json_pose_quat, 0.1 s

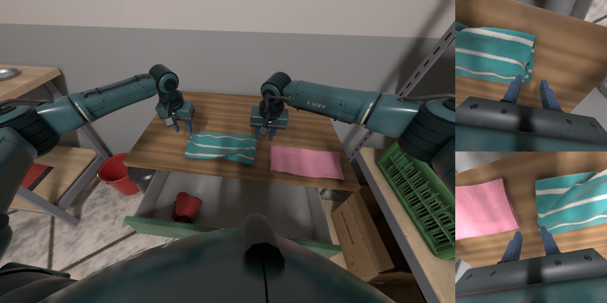R 580 -50 882, 22 0 -97, 0 100 0, 38. L 570 246 884, 19 -1 -98, 0 100 -1, 38. Base. Camera 108 12 1294, 67 10 -73, 15 -99 0
{"right": {"position": [0.580, -0.050, 0.882], "rotation": [0.112, -0.002, 0.994, -0.002], "gripper": 0.038}, "left": {"position": [0.570, 0.246, 0.884], "rotation": [0.094, -0.003, 0.996, -0.004], "gripper": 0.038}, "base": [0.000, 0.000, 0.000]}

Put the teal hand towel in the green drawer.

{"right": {"position": [0.622, -0.034, 0.867], "rotation": [0.179, 0.000, 0.984, 0.008]}, "left": {"position": [0.608, 0.233, 0.868], "rotation": [0.141, -0.004, 0.990, -0.015]}}
